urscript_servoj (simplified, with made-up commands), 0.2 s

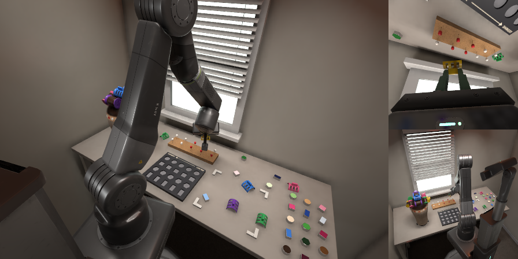R joints 26 32 104 76 23 71, 521 -150 165, 68 10 -73, -24 96 -10, 23. Torso joints 433. Base. Camera -203 -259 672, 81 19 -56, 26 -96 6
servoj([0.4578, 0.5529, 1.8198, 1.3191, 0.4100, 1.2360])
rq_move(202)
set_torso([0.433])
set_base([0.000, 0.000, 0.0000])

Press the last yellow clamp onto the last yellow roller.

servoj([0.2746, 0.4384, 1.8328, 0.8861, 0.3567, 1.7430])
rq_move(255)
set_base([0.000, 0.000, 0.0001])
